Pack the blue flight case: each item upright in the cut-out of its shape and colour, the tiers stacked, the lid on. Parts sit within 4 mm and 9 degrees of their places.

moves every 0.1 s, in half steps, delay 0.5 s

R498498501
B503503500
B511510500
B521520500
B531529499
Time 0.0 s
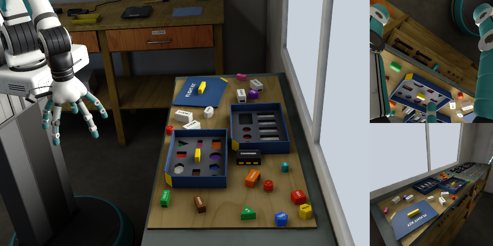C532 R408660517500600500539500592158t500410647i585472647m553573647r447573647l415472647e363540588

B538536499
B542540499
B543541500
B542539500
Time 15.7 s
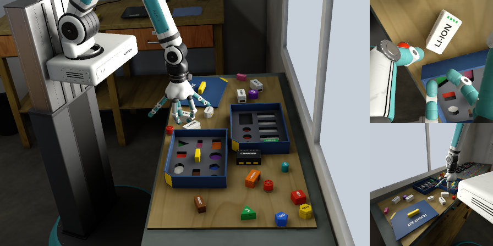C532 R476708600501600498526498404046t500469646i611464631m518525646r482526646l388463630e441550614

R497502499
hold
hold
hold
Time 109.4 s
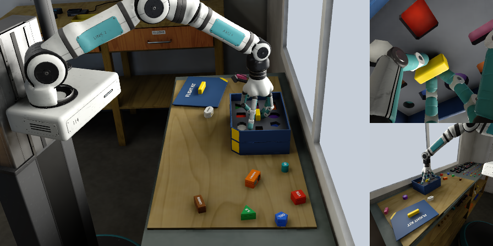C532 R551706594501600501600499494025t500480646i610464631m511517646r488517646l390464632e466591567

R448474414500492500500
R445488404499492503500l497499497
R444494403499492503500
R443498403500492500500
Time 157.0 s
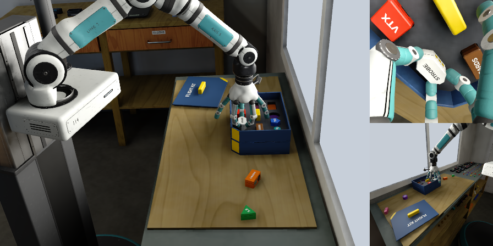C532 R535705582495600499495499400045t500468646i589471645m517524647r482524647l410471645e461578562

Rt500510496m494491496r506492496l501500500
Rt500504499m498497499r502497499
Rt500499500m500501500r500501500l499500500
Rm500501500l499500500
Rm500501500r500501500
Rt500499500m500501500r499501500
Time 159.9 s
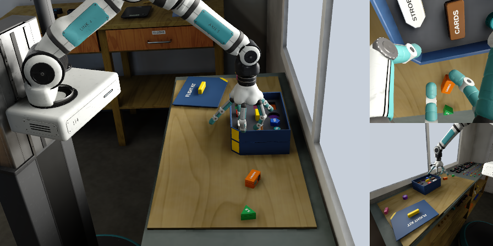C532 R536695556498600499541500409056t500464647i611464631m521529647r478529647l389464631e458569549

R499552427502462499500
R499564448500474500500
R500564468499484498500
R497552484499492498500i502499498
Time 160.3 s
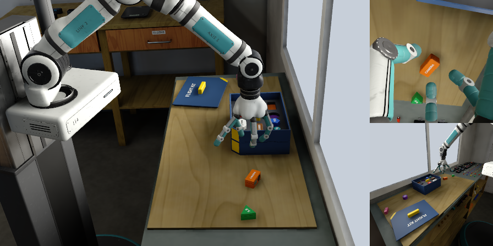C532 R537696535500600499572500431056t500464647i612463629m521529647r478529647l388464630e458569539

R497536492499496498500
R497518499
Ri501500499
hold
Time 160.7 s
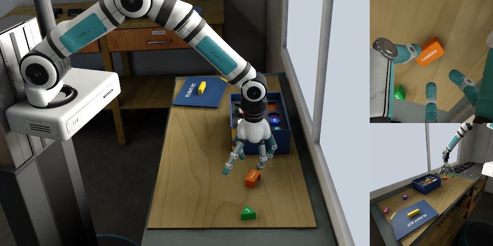C532 R537709523500600500585501448056t500464647i611464631m521529647r478529647l388464629e463577532

hold
R497500499t500504500m498497500r503497500
R497504497t500506500m497496500r504496500
R497510497500502500500t500506500m497496500r504495500
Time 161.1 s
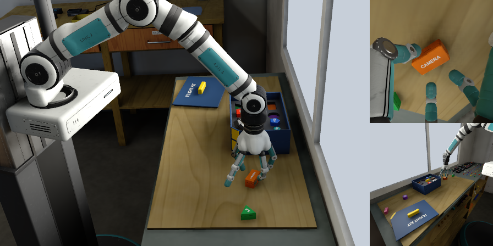C532 R538715522500600500586500449056t500464647i613463629m521529647r478529647l388464629e465580532

R496516499t500506500m497496500r503495500
R496518501t500506500m497496500r503495500
R498516501t500506500m497496500r503495500
R497510499500500500500t500506500m497496500r504495500
Rt500506500m497496500r504495500
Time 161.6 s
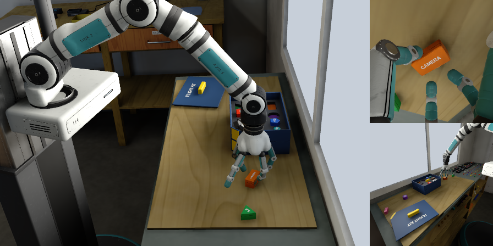C532 R537716522500600500586500449047t500469647i611464631m519526647r481526647l388464629e465581532

Rt500506500m497496500r504495500
Rt500503499m499499500r501498499
Rt500507496i500500499m497495497r504494496l502500502
Rt500513492i497501502m494491494r506490493l505502504
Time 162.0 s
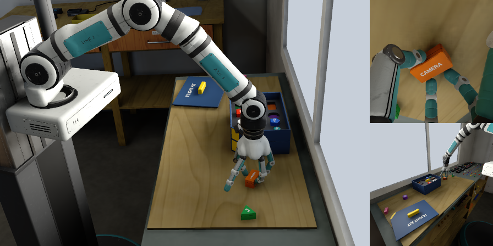C532 R537720522500600500586500449035t500476647i611464631m516522647r485521647l388464629e466584532

Rt500515491i494502505m493489493r508487492l506502505
Ri494502505r507488493l506502505
Rt500515492i496501503m495490495l506502505
R499494498i498501502r506488494l506502505
R499480498i499500501l506502504
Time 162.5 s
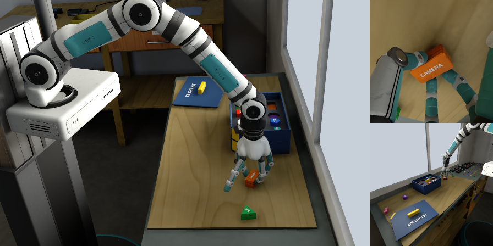C532 R537720522500600500586500449031t500478647i610464632m514520647r487520647l388464630e466584532

R498460501l506502504
R499438509i499500500l507502504
R502422518500498500500r505487494l507502504
R509414533497494499500l507502504
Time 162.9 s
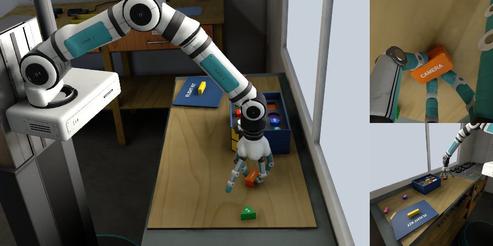C532 R537720522500600500586500449029t500479646i601467639m513519646r488519646l396466636e466584532

R514416550497492499500m496490496l506502503
R519428570499490498500
R523444581499488496500
R526466590498486494500
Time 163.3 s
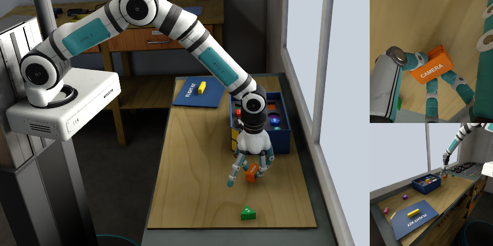C532 R538710523500600500586500449029t500479646i598468641m513519646r488519646l403469641e462576533

R528482596498486494500
R526494599499486496500
R526496599499484496500m497489495r505487494l501500501
R526498599498484494500
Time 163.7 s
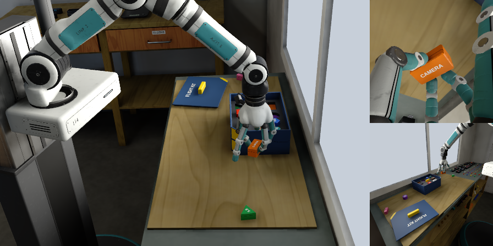C532 R542694536502600499589498455029t500479646i595469643m513519646r487519646l410471644e458569541

R528498598500486494500
R527500601500486494500
R529502600500484494500r504486494
R526504599500484494500
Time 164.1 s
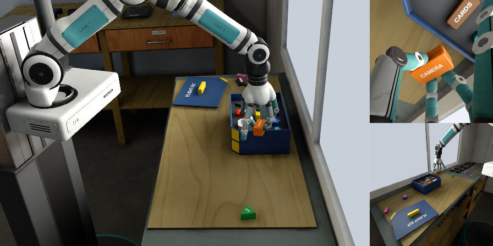C532 R548691557505600497593494465029t500479646i595469643m513519646r487519646l410471645e460572551

R526506597500486494500
R528510598500486494500
R527514594500486494500
R522518585500486494500
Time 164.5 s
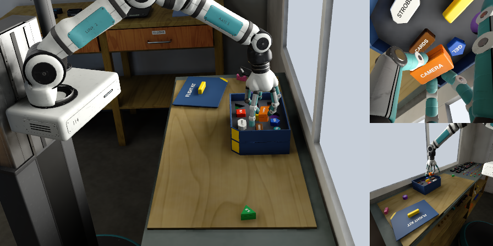C532 R555691579510599497596490476029t500478646i595469643m513519646r487519646l411471645e462579561

R518520572501488496500
R512524549
R507522527501496497500
R501512510m498488495r503486494
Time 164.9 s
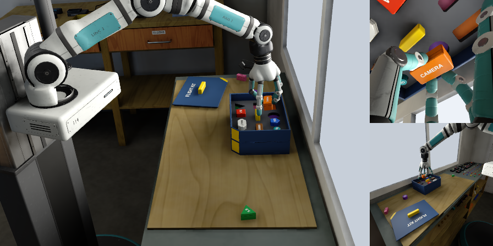C532 R562694601514599497598486486029t500478646i595469643m513519646r487519647l411471645e465591572

hold
hold
hold
R497500497501500496500
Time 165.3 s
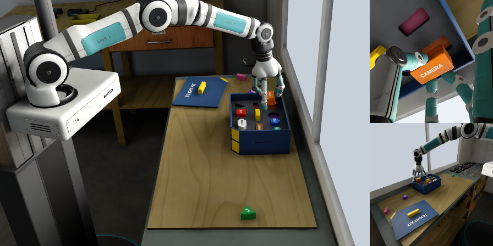C532 R566699615516599498598484493029t500478646i595469643m513519646r487519647l411471645e467604577

R494504496500500494500
R494506496500500494500
R497506499
R497508499500500500500
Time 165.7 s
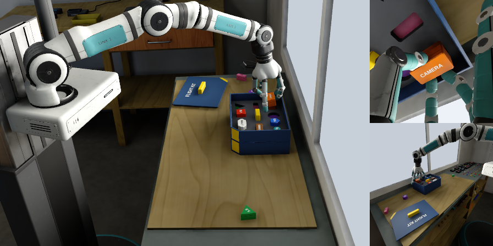C532 R566700615517599499598483494029t500478647i595469643m513519646r487518647l411471645e467604577

R497510499
R499510498
R499510498
Rm498489495r502485493
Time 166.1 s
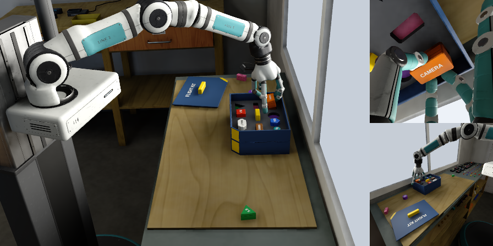C532 R566702615521598499598479494029t500478647i595469643m513519646r487518647l411471645e466601577

hold
hold
hold
Rt500512494i504499498m498492497r503490496
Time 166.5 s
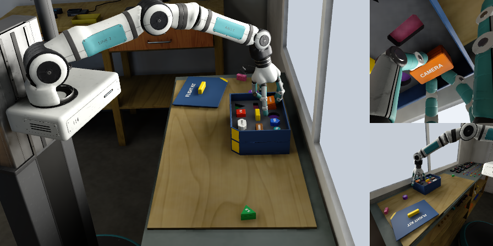C532 R566705615520598499598480494029t500478647i595469643m513519646r487518647l411471645e467604577

Rt500504498i501500499m500497499r501496499
Rt500499500i499500500m500501500r500501500
Ri499500501m501501500
Rr499501500
